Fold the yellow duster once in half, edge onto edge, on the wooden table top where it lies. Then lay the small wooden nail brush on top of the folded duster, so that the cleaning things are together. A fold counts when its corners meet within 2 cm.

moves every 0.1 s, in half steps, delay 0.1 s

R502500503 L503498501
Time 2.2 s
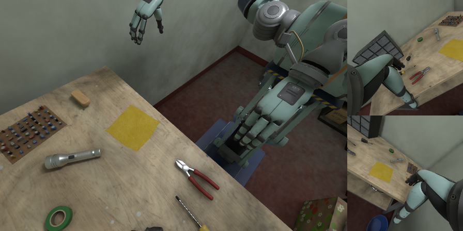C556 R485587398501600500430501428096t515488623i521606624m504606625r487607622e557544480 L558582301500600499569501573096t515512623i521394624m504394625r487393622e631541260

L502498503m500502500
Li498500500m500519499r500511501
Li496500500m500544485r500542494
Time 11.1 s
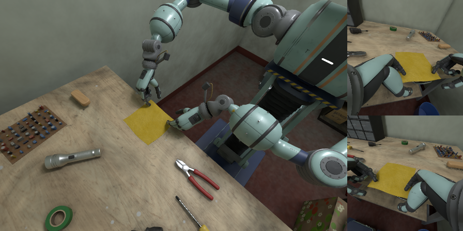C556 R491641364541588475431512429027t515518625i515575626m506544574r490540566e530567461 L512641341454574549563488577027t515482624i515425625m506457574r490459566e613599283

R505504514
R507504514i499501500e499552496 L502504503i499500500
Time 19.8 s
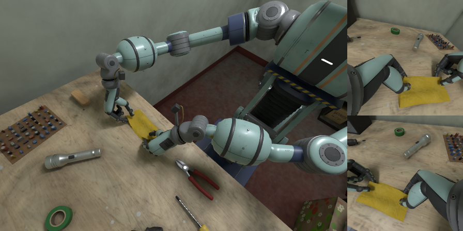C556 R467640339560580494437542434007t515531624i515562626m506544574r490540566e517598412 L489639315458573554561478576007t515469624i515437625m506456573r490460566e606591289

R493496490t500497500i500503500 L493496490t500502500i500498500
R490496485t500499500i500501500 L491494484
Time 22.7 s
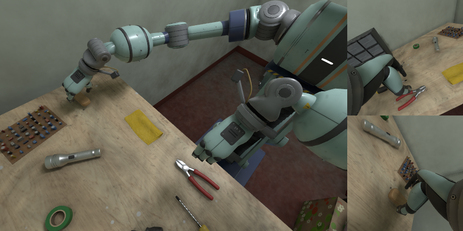C556 R417632356468591525439500421037t515511624i515583625m506544574r490540566e514590414 L528598290487598512570500572018t515476624i515430625m506456574r490460566e625555261

R505498504 L501500504
hold
L503498505
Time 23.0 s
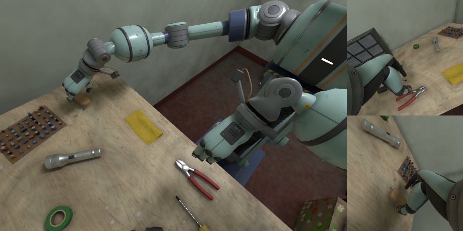C556 R417632356468591525439500421037t515511624i515583625m506544574r490540566e514590414 L528598290487598512570500572018t515476624i515430625m506456574r490460566e624555261

hold
hold
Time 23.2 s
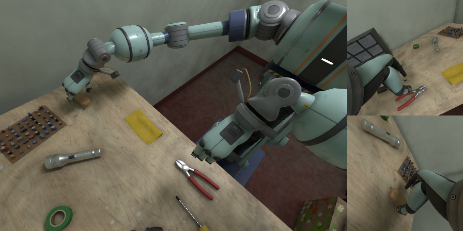C556 R417632356468591525439500421037t515511624i515583625m506544574r490540566e514590414 L528598290487598512570500572018t515476624i515430625m506456574r490460566e624555261

R499508513t500502500i500498500
R495520521t500506500i500495500
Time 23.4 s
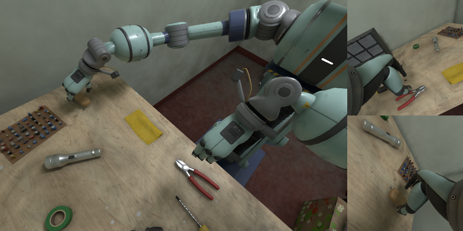C556 R417632356468591525439500421037t515511624i515583625m506544574r490540566e514590414 L528598290487598512570500572018t515476624i515430625m506456574r490460566e624555261

R496526519t500502500i500499500
R502524510t500504500i500497500
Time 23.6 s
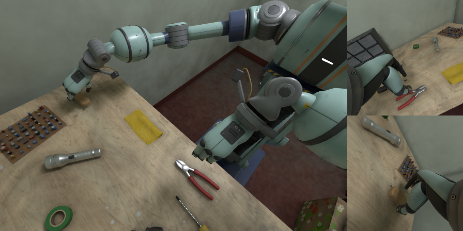C556 R416634358468591525439500421034t515513624i515581625m506544574r490540566e514590414 L528598290487598512570500572018t515476624i515430625m506456574r490460566e624555261

R505516504t500501500i500498500
R505510504t500507499i500492499m500500499r500500499
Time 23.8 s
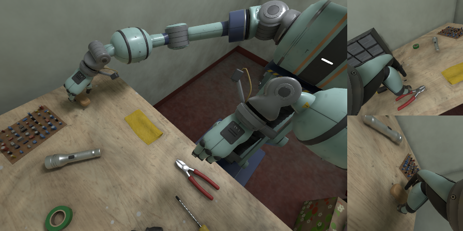C556 R415637359468591525439500421032t515515624i515580625m506544574r490540566e514591414 L528598290487598512570500572018t515476624i515430625m506456574r490460566e624555261

Rt499500500i500499500m500500501r500501500
Rt500499500i500500501r500500501
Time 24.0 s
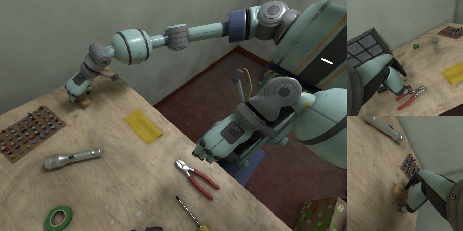C556 R415638359468591525439500421029t515517624i515577625m506544574r490540566e514592413 L528598290487598512570500572018t515476624i515430625m506456574r490460566e624555261

Rt501506500i501493500m500500499r500500499
Rt501514498i501486498m500500497r500500497
